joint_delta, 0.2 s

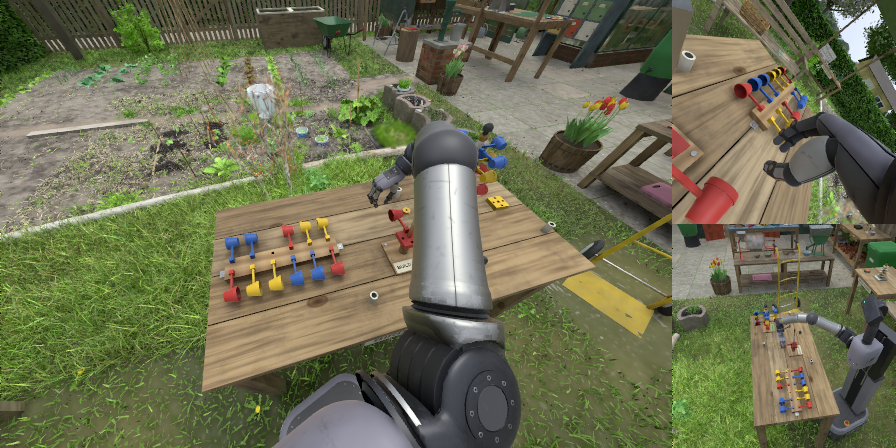R joints 123 35 -33 58 -135 87 45, 458 -432 158, 2 7 -100, 28 96 7, 22, tips 13 22 104, 20 57 106, 5 57 106, -8 34 55. Torso joints 757. Base. Head -33 50. Camera 116 -45 646, 54 -35 -77, -54 -84 0

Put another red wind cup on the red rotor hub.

R487409550536524450557500t500500500i500501500m500500500r500500500 B500500500 E501500
